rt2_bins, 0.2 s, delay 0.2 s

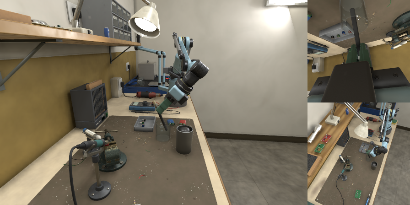R 383 280 133, 35 -54 -76, 85 53 0, 10. Camera 789 742 367, -59 -74 -32, -78 63 0

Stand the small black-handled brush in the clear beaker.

0 128 128 122 128 128 128 255
